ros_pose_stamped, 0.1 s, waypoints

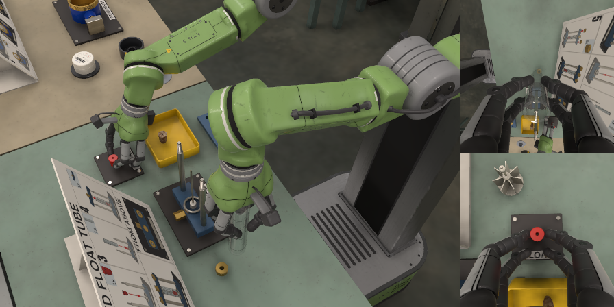R 685 -199 30, 34 0 -94, 0 -100 0, 21, tips 18 -17 147, 18 19 146, -18 18 146, -18 -18 146. L 598 191 263, -1 0 -100, 100 0 -1, 10, tips 18 13 146, 18 -13 146, -18 -12 147, -18 11 146. Base. Camera 819 531 962, -31 -53 -79, -88 48 2
right_pose: {position: {x: 0.6848, y: -0.1985, z: 0.0297}, orientation: {x: 0.985, y: -0.001, z: 0.172, w: 0.001}}
right_gripper: {position: 0.0206}
right_thumb: {thumb_x: 0.0182, thumb_y: -0.0175, thumb_z: 0.1466}
right_index: {index_x: 0.0184, index_y: 0.0191, index_z: 0.1464}
right_middle: {middle_x: -0.0184, middle_y: 0.0183, middle_z: 0.1464}
right_ring: {ring_x: -0.0184, ring_y: -0.0184, ring_z: 0.1464}
left_pose: {position: {x: 0.5976, y: 0.1911, z: 0.2626}, orientation: {x: -0.707, y: -0.707, z: 0.003, w: 0.005}}
left_gripper: {position: 0.0097}
left_thumb: {thumb_x: 0.0184, thumb_y: 0.0126, thumb_z: 0.1463}
left_index: {index_x: 0.0184, index_y: -0.0131, index_z: 0.1462}
left_middle: {middle_x: -0.0184, middle_y: -0.0121, middle_z: 0.1467}
left_ring: {ring_x: -0.0184, ring_y: 0.0113, ring_z: 0.1464}
base: {forward: 0.0000, left: 0.0000, turn_left: 0.000}

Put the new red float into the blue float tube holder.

right_pose: {position: {x: 0.6842, y: -0.1983, z: 0.0297}, orientation: {x: 0.985, y: -0.001, z: 0.173, w: 0.001}}
right_gripper: {position: 0.0124}
right_thumb: {thumb_x: 0.0182, thumb_y: -0.0125, thumb_z: 0.1465}
right_index: {index_x: 0.0184, index_y: 0.0161, index_z: 0.1464}
right_middle: {middle_x: -0.0184, middle_y: 0.0142, middle_z: 0.1464}
right_ring: {ring_x: -0.0184, ring_y: -0.0134, ring_z: 0.1464}
left_pose: {position: {x: 0.5983, y: 0.1910, z: 0.2624}, orientation: {x: -0.707, y: -0.707, z: 0.003, w: 0.005}}
left_gripper: {position: 0.0000}
left_thumb: {thumb_x: 0.0179, thumb_y: 0.0102, thumb_z: 0.1453}
left_index: {index_x: 0.0184, index_y: -0.0083, index_z: 0.1444}
left_middle: {middle_x: -0.0184, middle_y: -0.0087, middle_z: 0.1454}
left_ring: {ring_x: -0.0184, ring_y: 0.0079, ring_z: 0.1452}
base: {forward: 0.0003, left: 0.0003, turn_left: 0.000}
